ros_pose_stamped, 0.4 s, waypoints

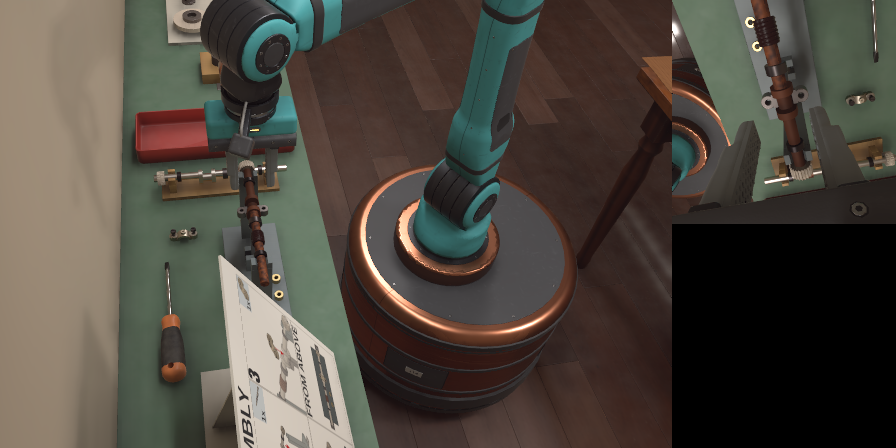R 615 216 1049, 0 0 -100, 98 -17 0, 38. Camera 783 827 1684, -29 -59 -75, -93 36 8
pose: {position: {x: 0.6154, y: 0.2156, z: 1.0487}, orientation: {x: 0.766, y: 0.643, z: 0.001, w: 0.000}}
gripper: {position: 0.0376}

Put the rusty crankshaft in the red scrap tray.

pose: {position: {x: 0.6152, y: 0.2151, z: 0.9968}, orientation: {x: 0.766, y: 0.643, z: 0.001, w: 0.000}}
